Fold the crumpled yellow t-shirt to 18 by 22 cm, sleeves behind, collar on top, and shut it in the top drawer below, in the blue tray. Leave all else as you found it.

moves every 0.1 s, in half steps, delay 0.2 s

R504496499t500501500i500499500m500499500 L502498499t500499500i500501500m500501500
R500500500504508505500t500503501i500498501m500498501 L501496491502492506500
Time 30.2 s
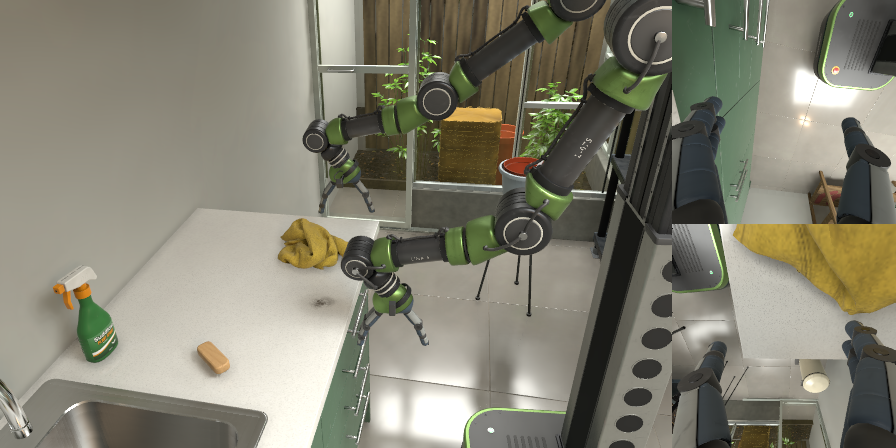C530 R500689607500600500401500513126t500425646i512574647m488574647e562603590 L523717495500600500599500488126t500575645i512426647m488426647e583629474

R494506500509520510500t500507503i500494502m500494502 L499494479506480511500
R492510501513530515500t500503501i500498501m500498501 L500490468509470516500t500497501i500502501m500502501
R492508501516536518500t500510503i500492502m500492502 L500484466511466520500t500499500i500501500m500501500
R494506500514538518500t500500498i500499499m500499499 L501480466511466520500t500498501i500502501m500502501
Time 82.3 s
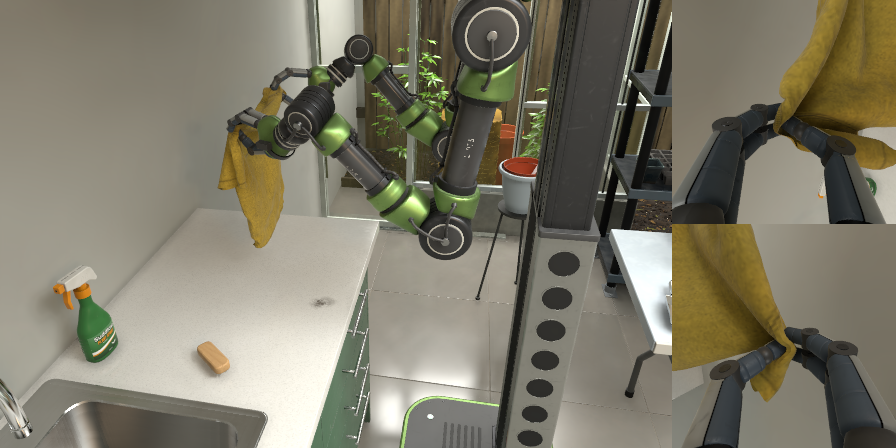C530 R458596597402503479495400508000t500495641i512507644m488507644e573635592 L443597529422504562510599506000t500504642i512494644m488494644e548635482

hold
hold
hold
R504498498 L502500499
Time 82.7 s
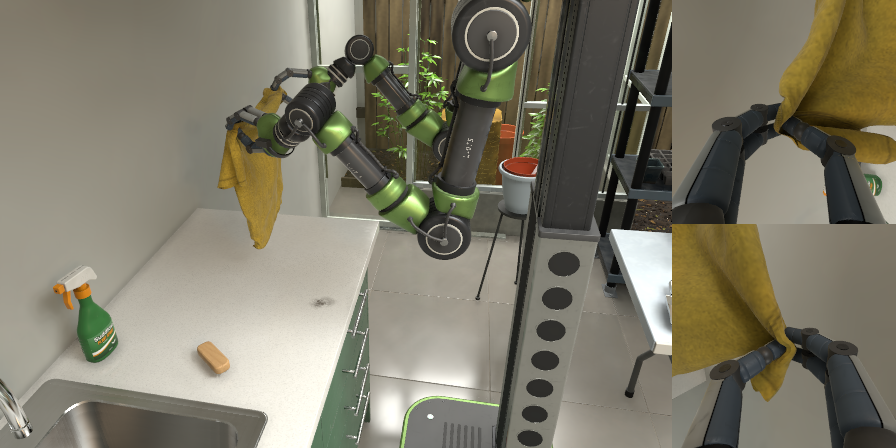C530 R458597597402504480495400508000t500495641i512507644m488507644e573635591 L442596528421503562508600505000t500504642i512494644m488494644e547635482

L503500501
hold
L503500501
hold
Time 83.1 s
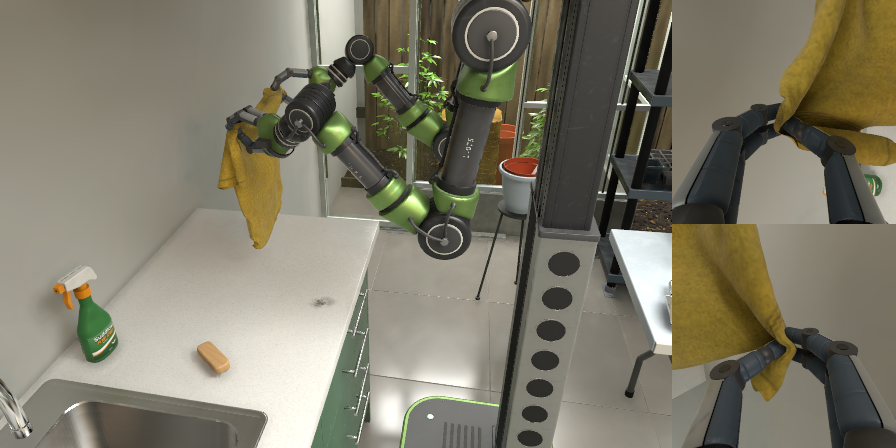C530 R458597597402504480495400508000t500495641i512507644m488507644e573635591 L442596529421503562508600505000t500504642i512494644m488494644e548635482

hold
hold
hold
hold
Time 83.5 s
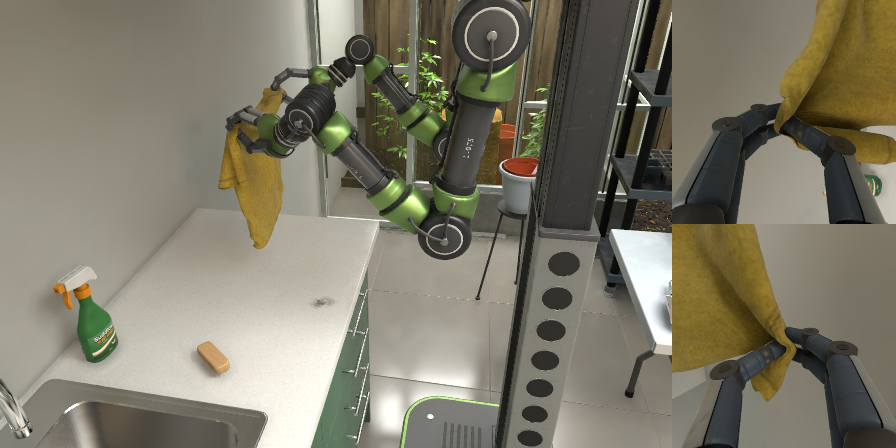C530 R458597597402504480495400508000t500495641i512507644m488507644e573635591 L442596529421503562508600505000t500504642i512494644m488494644e548635482

hold
hold
hold
hold
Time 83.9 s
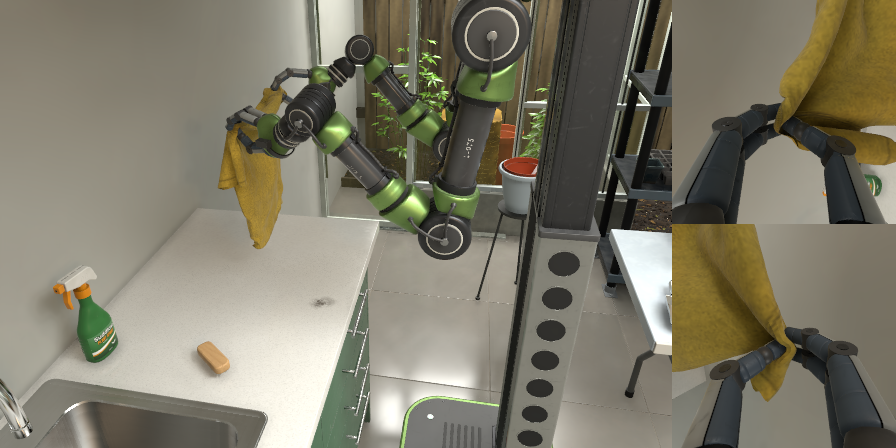C530 R458597597402504480495400508000t500495641i512507644m488507644e573635591 L442596529421503562508600505000t500504642i512494644m488494644e548635482

hold
hold
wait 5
R503506501e498508501 L502506499e496508502
R503520501e498522501 L502520499e496522502
